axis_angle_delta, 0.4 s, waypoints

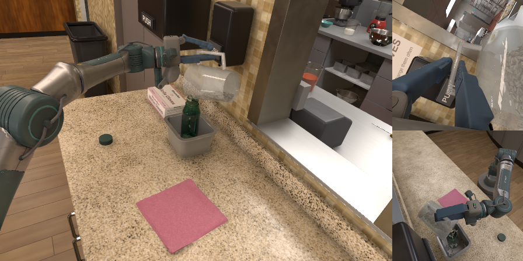R 774 331 379, 94 -34 9, 2 -20 -98, 13. Camera 304 -372 668, 44 69 -57, 87 -48 9

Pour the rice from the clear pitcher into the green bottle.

position: -4.7 -2.4 0.0; rotation: 0.41 -0.87 0.28 23.5; gripper: 0.0
